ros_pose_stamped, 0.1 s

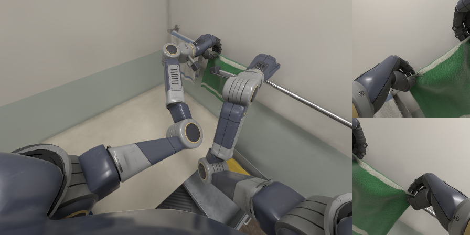R 550 -230 1254, 59 -40 -71, 58 -41 71, 9, tips 17 37 122, 20 60 124, 4 61 124, -12 58 121, -28 60 110. L 681 -86 1253, 49 -60 -63, -40 49 -77, 5, tips 17 -40 122, 21 -60 125, 4 -60 124, -12 -58 121, -28 -60 109. Base. Head 9 54. Camera 104 12 1526, 58 9 -81, 15 -99 0
right_pose: {position: {x: 0.5502, y: -0.2299, z: 1.2539}, orientation: {x: 0.819, y: 0.427, z: 0.182, w: 0.336}}
right_gripper: {position: 0.0088}
right_thumb: {thumb_x: 0.0166, thumb_y: 0.0368, thumb_z: 0.1223}
right_index: {index_x: 0.0203, index_y: 0.0602, index_z: 0.1243}
right_middle: {middle_x: 0.0039, middle_y: 0.0609, middle_z: 0.1241}
right_ring: {ring_x: -0.0125, ring_y: 0.0581, ring_z: 0.1214}
right_little: {little_x: -0.0278, little_y: 0.0600, little_z: 0.1096}
left_pose: {position: {x: 0.6812, y: -0.0863, z: 1.2531}, orientation: {x: -0.306, y: 0.850, z: -0.403, w: 0.146}}
left_gripper: {position: 0.0047}
left_thumb: {thumb_x: 0.0169, thumb_y: -0.0399, thumb_z: 0.1217}
left_index: {index_x: 0.0213, index_y: -0.0596, index_z: 0.1248}
left_middle: {middle_x: 0.0038, middle_y: -0.0596, middle_z: 0.1235}
left_ring: {ring_x: -0.0124, ring_y: -0.0584, ring_z: 0.1214}
left_little: {little_x: -0.0280, little_y: -0.0603, little_z: 0.1094}
base: {forward: 0.0000, left: 0.0000, turn_left: 0.000}
head: {pan: 0.149, tilt: 0.949}

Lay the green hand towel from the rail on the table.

right_pose: {position: {x: 0.5507, y: -0.2299, z: 1.2552}, orientation: {x: 0.820, y: 0.427, z: 0.182, w: 0.336}}
right_gripper: {position: 0.0006}
right_thumb: {thumb_x: 0.0171, thumb_y: 0.0514, thumb_z: 0.1166}
right_index: {index_x: 0.0201, index_y: 0.0518, index_z: 0.1215}
right_middle: {middle_x: 0.0040, middle_y: 0.0578, middle_z: 0.1228}
right_ring: {ring_x: -0.0125, ring_y: 0.0576, ring_z: 0.1212}
right_little: {little_x: -0.0277, little_y: 0.0602, little_z: 0.1096}
left_pose: {position: {x: 0.6809, y: -0.0874, z: 1.2532}, orientation: {x: -0.305, y: 0.851, z: -0.402, w: 0.145}}
left_gripper: {position: 0.0001}
left_thumb: {thumb_x: 0.0174, thumb_y: -0.0525, thumb_z: 0.1164}
left_index: {index_x: 0.0203, index_y: -0.0506, index_z: 0.1218}
left_middle: {middle_x: 0.0039, middle_y: -0.0583, middle_z: 0.1230}
left_ring: {ring_x: -0.0124, ring_y: -0.0570, ring_z: 0.1216}
left_little: {little_x: -0.0270, little_y: -0.0594, little_z: 0.1094}
base: {forward: 0.0000, left: -0.0001, turn_left: 0.000}
